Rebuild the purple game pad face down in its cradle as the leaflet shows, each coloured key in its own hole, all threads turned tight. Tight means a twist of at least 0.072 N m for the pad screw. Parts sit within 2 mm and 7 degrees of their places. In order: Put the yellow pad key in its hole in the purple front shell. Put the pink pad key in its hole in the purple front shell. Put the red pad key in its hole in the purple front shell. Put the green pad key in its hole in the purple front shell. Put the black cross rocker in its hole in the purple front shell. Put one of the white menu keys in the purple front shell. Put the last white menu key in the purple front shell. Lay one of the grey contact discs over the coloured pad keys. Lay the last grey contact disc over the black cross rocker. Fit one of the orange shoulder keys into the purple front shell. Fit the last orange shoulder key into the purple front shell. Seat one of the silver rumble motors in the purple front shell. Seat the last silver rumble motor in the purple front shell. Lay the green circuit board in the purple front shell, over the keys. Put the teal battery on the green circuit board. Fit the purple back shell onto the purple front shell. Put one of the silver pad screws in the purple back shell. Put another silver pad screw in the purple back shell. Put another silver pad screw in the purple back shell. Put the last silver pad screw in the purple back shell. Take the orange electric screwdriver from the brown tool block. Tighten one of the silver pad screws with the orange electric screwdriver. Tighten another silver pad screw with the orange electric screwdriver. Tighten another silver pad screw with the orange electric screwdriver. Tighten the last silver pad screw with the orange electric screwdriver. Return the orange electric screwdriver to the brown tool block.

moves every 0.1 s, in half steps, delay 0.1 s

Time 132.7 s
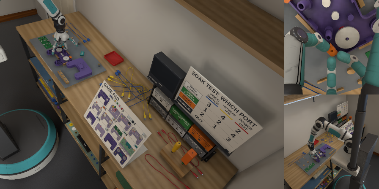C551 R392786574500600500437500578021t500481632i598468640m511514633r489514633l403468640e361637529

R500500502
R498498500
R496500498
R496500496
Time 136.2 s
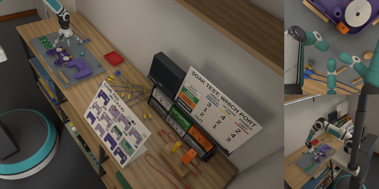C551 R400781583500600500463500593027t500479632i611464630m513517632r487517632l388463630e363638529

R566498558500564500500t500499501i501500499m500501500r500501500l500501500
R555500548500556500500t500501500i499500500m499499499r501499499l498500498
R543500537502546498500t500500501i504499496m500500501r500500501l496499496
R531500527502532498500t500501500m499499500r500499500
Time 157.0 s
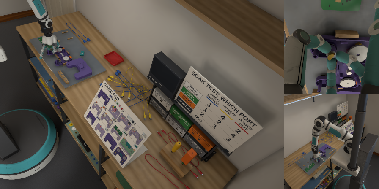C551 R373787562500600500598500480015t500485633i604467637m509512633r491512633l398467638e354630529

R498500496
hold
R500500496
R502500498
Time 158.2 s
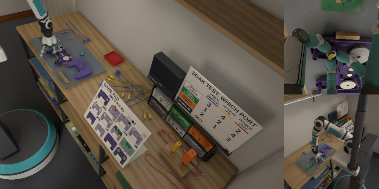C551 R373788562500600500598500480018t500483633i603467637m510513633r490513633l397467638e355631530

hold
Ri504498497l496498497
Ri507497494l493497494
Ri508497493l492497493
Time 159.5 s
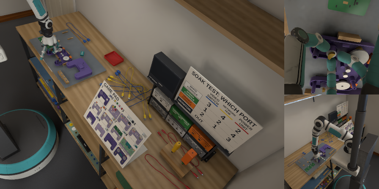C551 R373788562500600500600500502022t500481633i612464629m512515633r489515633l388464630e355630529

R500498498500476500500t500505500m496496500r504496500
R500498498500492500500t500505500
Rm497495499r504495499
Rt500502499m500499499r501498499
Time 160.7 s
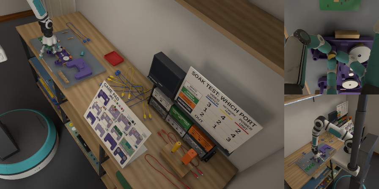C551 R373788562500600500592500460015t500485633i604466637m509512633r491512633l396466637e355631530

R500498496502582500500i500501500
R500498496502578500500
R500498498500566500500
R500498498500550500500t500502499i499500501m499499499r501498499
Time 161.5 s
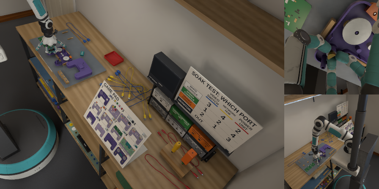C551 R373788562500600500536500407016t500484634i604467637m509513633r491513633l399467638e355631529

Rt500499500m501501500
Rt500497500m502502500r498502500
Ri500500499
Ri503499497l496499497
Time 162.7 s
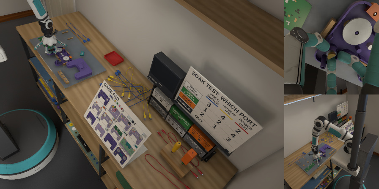C551 R373788562500600500537500407023t500481633i611464631m512515633r489515633l388464629e355631529

R498498496500450498500i502499498r500500499
R498498496500432500500i503499497
R500498498500422502500
R502498498500418500500
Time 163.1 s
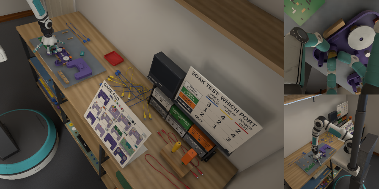C551 R373788562500600500571500430022t500481633i611464631m512515633r489515632l387463629e355630530

R500498498500416500500
R498498498500416500500
R500498498500420500500
R500498498500432500500
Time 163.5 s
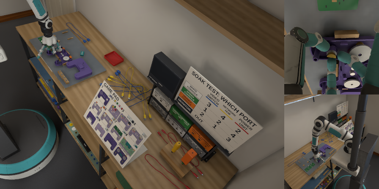C551 R373788562500600500599500487022t500481633i612464630m512515633r489515632l387463629e354630530

R500498498500448500500t500502499i501500499m498498499r501499500
R500498496500472500500t500506499m496496499r503496500
hold
Rt500505500m497496500r503496500
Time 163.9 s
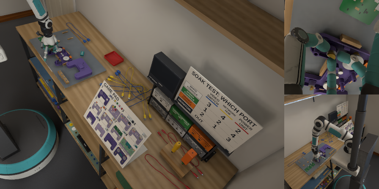C551 R373788562501600500598500519017t500484632i611464631m509513633r490514632l387463629e354630530

Rt500500499m500499499r500499499
Rt500502498i500500499m499498498r501499498l503501503
R500500498502504502500i499500501l504502504
R500498498502526500500i498500502m499499499r501499499l505502505
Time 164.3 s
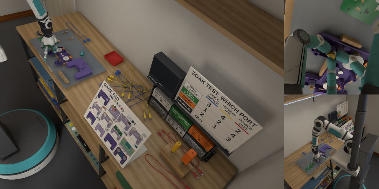C551 R373788562500600500598500518015t500485632i609465633m509512632r491513632l389464631e355630529

R500498498500552500500t500502499i499500501l506502505
R500498498500570500500l506502505
R500498498500580500500
R500498498500584500500
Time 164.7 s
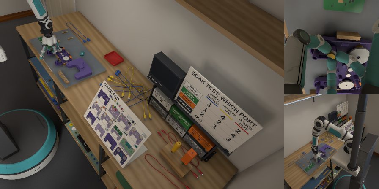C551 R373788562500600500597500476015t500485632i608465634m509512633r491513632l395466636e355630529

R500498498500584500500
R500498498500584500500
R500498498500582500500i499501501l501500501
R498498496500570500500
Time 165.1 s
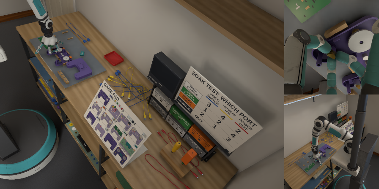C551 R373788562500600500563500422015t500485633i608465634m509512633r491513632l396467637e355631529

R498498496500552500500t500501499l501500500
R500498498500528500500i500499500m500499500r500499500
R500498498500510500500t500499500m500501500r500501500l499500499
Ri501499499
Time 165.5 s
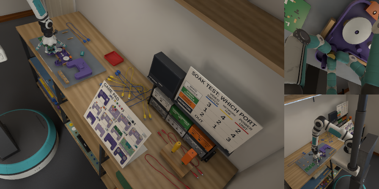C551 R373788562500600500534500406016t500484633i607465635m509513633r491513633l398467638e355631529

Rt500499500m501501500r499501500
Rt500499500m501501500r499501500
Rt500498500m502502500r498502500
Rr499501500
Ri502500498l496499497
Rt500499500i504499497l494498495
Ri504499496l493498494
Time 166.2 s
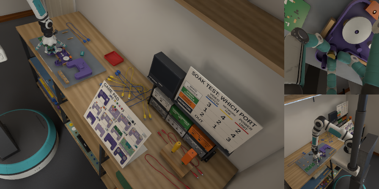C551 R373788562500600500534500406021t500482633i608465634m511515633r489515633l395466636e355631529

Rl495498495
Ri503499497l496499497
Rt500502500m499498500r501499500l498499498
Rt500505500m497496500r503496500
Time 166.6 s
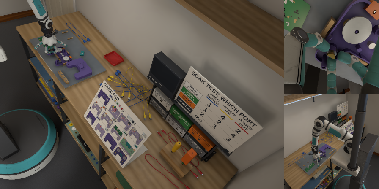C551 R373788562500600500534500406022t500481633i611464630m511515633r489515633l389464630e355631529

Rt500505500m497496500
Rt500505500m497496500r503496500
Rt500501499m499499499r501499499
Rt500502498i497501503m499498498r501498498l503501503
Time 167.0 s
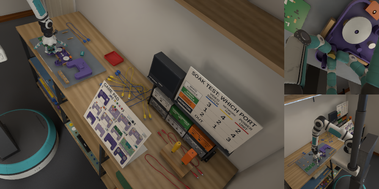C551 R373788562500600500534500406015t500485634i612463629m509512634r491512634l388464629e355630529

R500500498502498500500t500502497i494502505l505501504
R500500498502492498500l506502505
R500498498500484498500i495502504l506502505
R500498498500482500500t500502499i495502504r501499499l505502504
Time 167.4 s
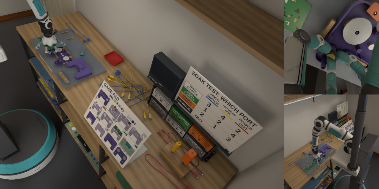C551 R373788562501600500538500407015t500485632i607465634m509512633r491512633l393465634e355631529

R500498498500484500500i497501502m499499499l503501502
R500498498500490500500t500501500i500500499l499500499
Rt500499500i503499498m500501500r499500500l497499497
Rr499501500
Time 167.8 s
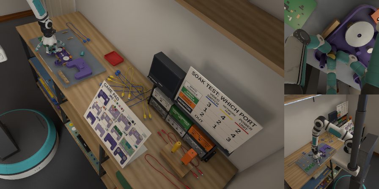C551 R373788562500600500547500412015t500484633i604466636m509512633r491512633l396466636e354631530

R500498496m501501500
Rt500499500m501501500r499501500
Rt500497500m502502500r499502500
R500498498
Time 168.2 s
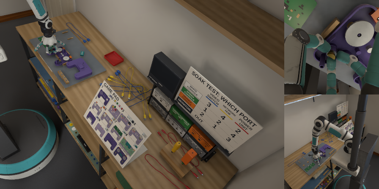C551 R373788562500600500547500412019t500483633i607465634m510514633r489514633l393465634e355630530

Ri502499498l498499499
Ri504499497
Ri504499496l497499498
Ri504499497l496499497
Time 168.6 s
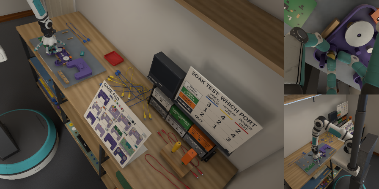C551 R373788562500600500547500412022t500481633i610464632m511515633r489515633l391464632e355630530

hold
Ri502499498
hold
R500496498
R500486498
R498472500500498500500t500499500m501501500r499502500
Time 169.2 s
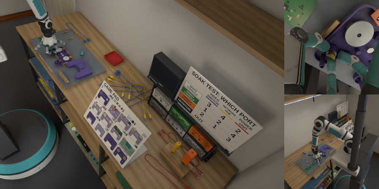C551 R373788562500600500547500412022t500481633i612463629m511515633r489515633l387463629e354630529

R494464508500482500500
R489462522500462500500
R483470538500444500500
R477482547500432502500
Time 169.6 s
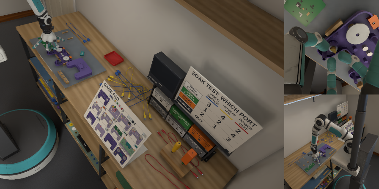C551 R371780566501600500564500423025t500480633i613463629m512516633r488517633l387463629e350625528

R475490551500428502500
R475494553500426500500
R473498551502426500500
R473500551502426500500
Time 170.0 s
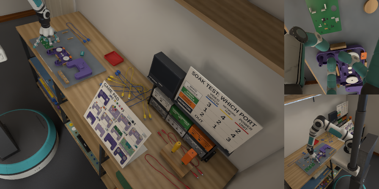C551 R366779578500600500595500469025t500480633i613463629m512516633r488517633l387463629e345628532

R475502551500426500500
R475506549500430500500
R479510543500438502500
R483512534500448502500
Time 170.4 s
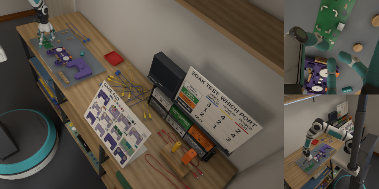C551 R360780590500600500597500524025t500480633i613463629m512516633r488517633l387463629e341633537

R489510522502462500500
R492508512502474500500
R496502506
hold
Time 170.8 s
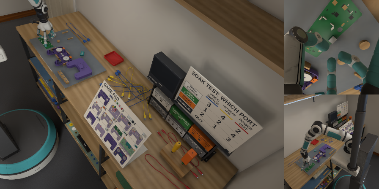C551 R357783594500600500587500549025t500480633i613463629m512516633r488517633l387463629e340636539

R500498498500500500500
hold
R500500496502498500500
R498512498502492500500
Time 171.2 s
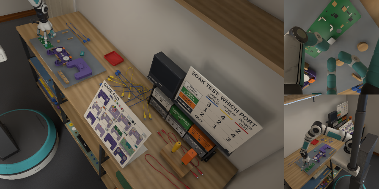C551 R357783595500600500587500549025t500480633i613463629m512516633r488517633l387463629e340636539

R498524498500486500500
R498534498500488500500
R500536498500492500500
R500528498
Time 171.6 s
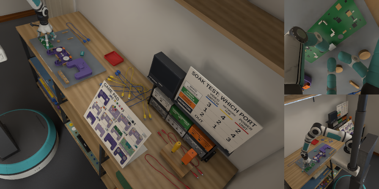C551 R357790595500600500582500557025t500480633i613463629m512516633r488517633l387463629e341642541

R500518498
Rl499500499
hold
hold
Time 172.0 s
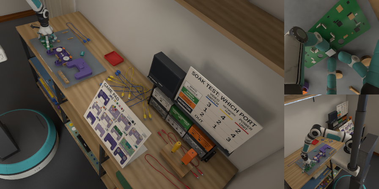C551 R357793595500600499582501557025t500480633i613463629m512516633r488517633l384462625e341644542

Rt500502500m498498500r501498500l504501504
R500500494t500505500m496496500r503496500
Rt500505500r503496500
Rt500505500m496495500r503495500l503501503
Rt500505500m497495500r503495500l503501503
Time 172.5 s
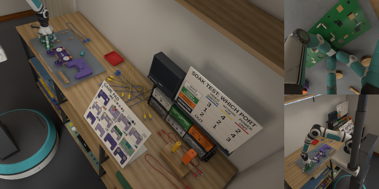C551 R357793595500600499582501557015t500485633i613463629m509512633r491513633l384462626e341644542

Rt500505499m497495499r503495499
Rt500501498m499498498r501499498
Rt500503497i497501503m498497496r502497497l505502505
Rt500505496i494502505m497496495r503496496
Ri494502505
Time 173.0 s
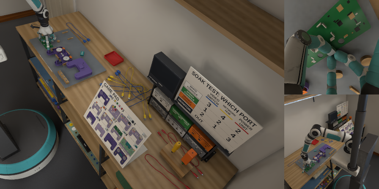C551 R357792595500600499582501557012t500486633i612464630m508511633r492511633l384462626e341644542

Ri494502505
R500496496i494502505l506502505
R500488496i494502505
R500480498i494502504l506502505
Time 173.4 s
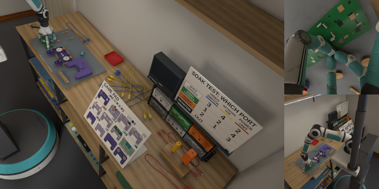C551 R357792595500600498582501557012t500486633i605466636m508511633r492511633l385463627e341644542

R500474498t500504497i494502504m498496497r502496497l506502505
R500476498i494502504r502497498l506502505
R500482496i494502503l506502505
R500490498i496501502l506502505
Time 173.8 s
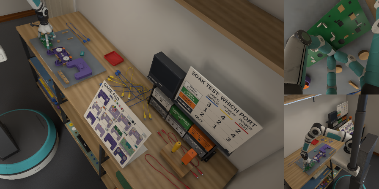C551 R357788595500600500582500557012t500486633i597468641m508511633r492511633l393465634e341639540

Ri498501501l506502504
Ri499500500l506502504
Rl506502504
R500494498
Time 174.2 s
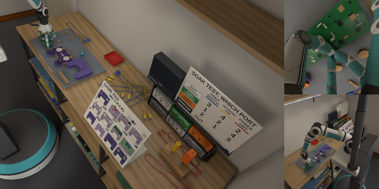C551 R357787595500600500582500557012t500486633i594469643m508511633r492511633l399467638e341639540

R502484496l504501503
R508474490l504501502
R523468479500498500500
R537468465500496500500
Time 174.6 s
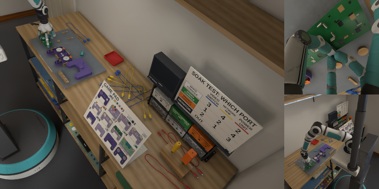C551 R359783594500600500582500557012t500486633i593469643m508511633r492511633l405469642e342635538

R551476455
R561486450500496500500
R564492446
R564496446500496500500
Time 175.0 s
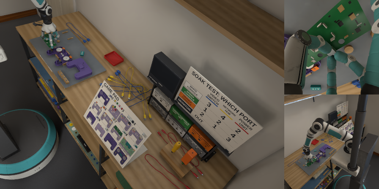C551 R371779584500600500580500559012t500486633i593469643m508511633r492511633l407470643e349630532

R564498446
R562498446500496500500
R561498448
R561498448500498498500
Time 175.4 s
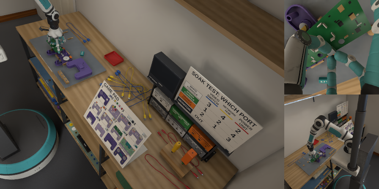C551 R385779572499600501579500562012t500486633i593469643m508511633r492511633l406470643e358629526

R553498453500498498500i499501501r502496497l502501501
R543498461498496500500
R531498471i498501501
R521498481l501500501
